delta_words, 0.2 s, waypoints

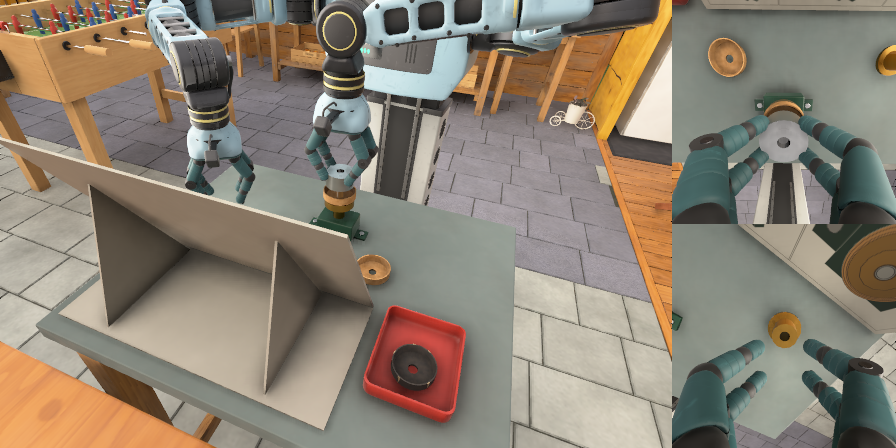R -189 385 560, 0 100 1, -97 0 -23, 37, tips 18 -26 131, 19 27 131, -19 27 131, -19 -26 131. L 17 327 549, 0 100 0, -93 0 37, 27, tips 19 21 130, 19 -22 130, -19 -23 131, -19 22 130. Base. Camera 458, 2 63 78, 100 -3 0

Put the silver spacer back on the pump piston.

R right 0 tipaway 0 open 1t500500500i500500500m500500500r500500500 L down 17 near 1 close 15t500482493i500531485m500532485r500469485
